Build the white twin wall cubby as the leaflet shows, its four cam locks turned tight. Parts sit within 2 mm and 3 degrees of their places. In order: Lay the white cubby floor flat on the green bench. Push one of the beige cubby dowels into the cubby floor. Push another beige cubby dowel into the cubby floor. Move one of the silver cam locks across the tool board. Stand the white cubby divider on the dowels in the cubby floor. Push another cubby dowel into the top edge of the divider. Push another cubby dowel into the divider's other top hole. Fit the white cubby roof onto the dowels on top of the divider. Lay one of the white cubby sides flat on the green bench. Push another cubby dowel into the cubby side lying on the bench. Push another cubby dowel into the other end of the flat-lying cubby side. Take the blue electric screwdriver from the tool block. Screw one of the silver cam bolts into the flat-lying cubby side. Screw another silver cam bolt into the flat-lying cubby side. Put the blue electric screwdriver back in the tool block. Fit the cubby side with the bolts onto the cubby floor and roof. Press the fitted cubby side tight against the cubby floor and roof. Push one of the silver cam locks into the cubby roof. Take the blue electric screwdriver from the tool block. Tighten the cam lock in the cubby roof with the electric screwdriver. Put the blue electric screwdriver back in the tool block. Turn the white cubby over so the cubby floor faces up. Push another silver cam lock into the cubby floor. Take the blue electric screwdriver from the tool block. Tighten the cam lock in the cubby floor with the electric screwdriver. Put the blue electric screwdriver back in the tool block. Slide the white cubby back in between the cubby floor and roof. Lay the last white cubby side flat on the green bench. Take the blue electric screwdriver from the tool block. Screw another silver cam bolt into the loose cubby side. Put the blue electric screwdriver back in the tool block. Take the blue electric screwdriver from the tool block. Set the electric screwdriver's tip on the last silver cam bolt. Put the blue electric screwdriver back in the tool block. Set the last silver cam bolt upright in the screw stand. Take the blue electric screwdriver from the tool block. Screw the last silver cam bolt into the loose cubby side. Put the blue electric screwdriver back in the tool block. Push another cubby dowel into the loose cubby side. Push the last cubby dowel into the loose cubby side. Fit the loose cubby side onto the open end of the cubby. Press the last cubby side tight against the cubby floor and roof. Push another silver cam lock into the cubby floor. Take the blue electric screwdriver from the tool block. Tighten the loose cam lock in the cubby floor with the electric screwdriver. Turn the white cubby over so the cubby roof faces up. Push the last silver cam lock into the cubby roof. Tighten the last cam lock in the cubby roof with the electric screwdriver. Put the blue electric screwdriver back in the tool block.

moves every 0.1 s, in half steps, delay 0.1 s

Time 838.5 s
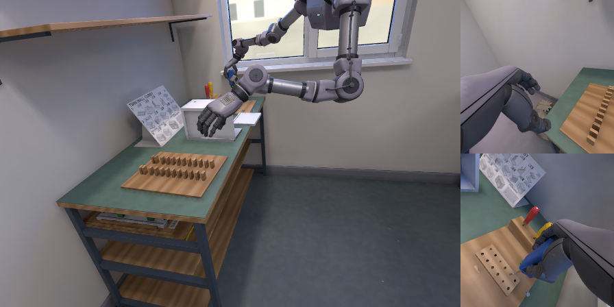C528 R491597734501600500400501492035t515520624i522569625m505570625r487568622l468564610e564527679 L473580453458590514572524565065t515494624i524413625m505413625r486414622l464413609e591562467

Ri499479493r498496499
Ri499479493r498496499
Ri499479493r498497499
Ri499480493r498497499
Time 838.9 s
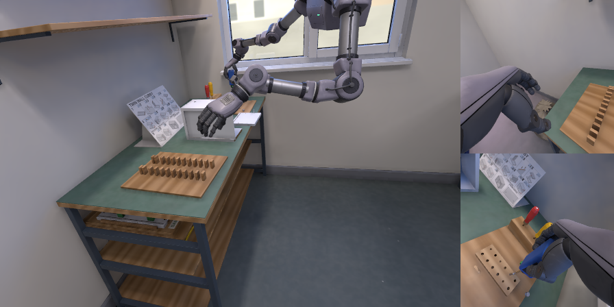C528 R491597734501600500400501492035t515520624i522569625m505570625r487568622l468564610e564527679 L473580453458590514572524565065t515494624i524413625m505413625r486414622l464413609e591562467

Ri499480493r498497500
Ri499480493r498497500
Ri499480494r498497500
Ri499480494r498496499
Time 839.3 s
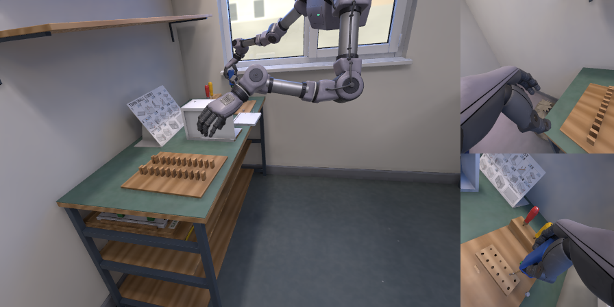C528 R491597734501600500400501492035t515520624i522569625m505570625r487568622l468564610e564527679 L473580453458590514572524565065t515494624i524413625m505413625r486414622l464413609e591562467

Ri499480494r498496499
Ri499479493r498496499
Ri499479493r498496499
Ri499479493r498496499
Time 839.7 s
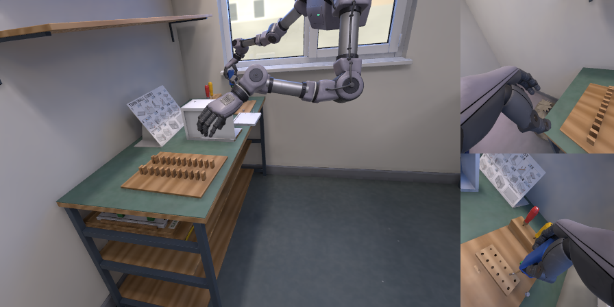C528 R491597734501600500400501492035t515520624i522569625m505570625r487568622l468564610e564527679 L473580453458590514572524565065t515494624i524413625m505413625r486414622l464413609e591562467

Ri499479493r498497499
Ri499479493r498497500
Ri499479493r498497500
R500502500i499479493r498497500
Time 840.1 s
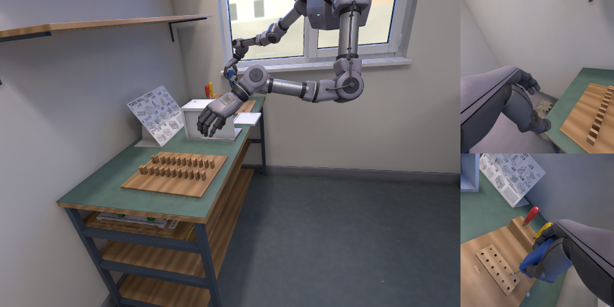C528 R491597734501600500400501492035t515520624i522569625m505570625r487568622l468564610e564527679 L473580453458590514572524565065t515494624i524413625m505413625r486414622l464413609e591562467

R500500500i499479493r498496499
Ri499479493r498495499
R501500498i499479493r498496499
R502500496i499479493r498496499
